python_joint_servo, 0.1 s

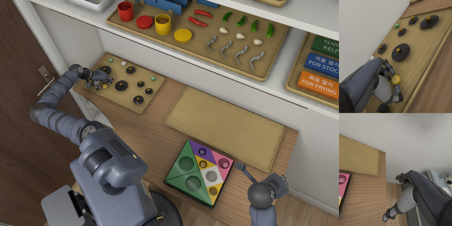R joints 85 65 -62 124 -110 90 -126, 492 -260 1077, 0 0 -100, 100 0 0, 96, tips 15 -12 123, 21 106 124, 4 106 125, -13 107 122, -28 104 102. L joints 112 124 -119 81 109 -52 -53, 240 699 828, 0 0 -100, -100 1 0, 20, tips 17 -22 107, 17 -71 107, 6 -44 74, -10 -40 66, -22 -39 60. Torso joints 665. Base. Camera 91 -295 2043, 26 44 -86, 84 -55 -3
right.servo_j([1.475, 1.131, -1.079, 2.156, -1.923, 1.572, -2.192])
right.gripper.move(0.096)
right.move_thumb(0.015, -0.012, 0.123)
right.move_index(0.021, 0.106, 0.124)
right.move_middle(0.004, 0.106, 0.125)
right.move_ring(-0.013, 0.107, 0.122)
right.move_little(-0.028, 0.104, 0.102)
left.servo_j([1.948, 2.165, -2.076, 1.406, 1.904, -0.900, -0.922])
left.gripper.move(0.020)
left.move_thumb(0.017, -0.022, 0.107)
left.move_index(0.017, -0.071, 0.107)
left.move_middle(0.006, -0.044, 0.074)
left.move_ring(-0.010, -0.040, 0.066)
left.move_little(-0.022, -0.039, 0.060)
torso.move(0.665)
base.move(0.000, 0.000, 0.000)

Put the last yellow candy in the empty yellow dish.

left.servo_j([1.947, 2.166, -2.075, 1.407, 1.903, -0.900, -0.921])
left.gripper.move(0.015)
left.move_thumb(0.018, -0.027, 0.106)
left.move_index(0.018, -0.066, 0.107)
left.move_ring(-0.010, -0.040, 0.065)
left.move_little(-0.021, -0.039, 0.060)
